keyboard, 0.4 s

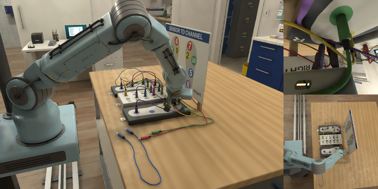R 149 436 893, 11 85 52, -98 0 21, 16. Base. Camera 480, 0 41 91, 100 0 0

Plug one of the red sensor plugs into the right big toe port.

> a2 r6 z8
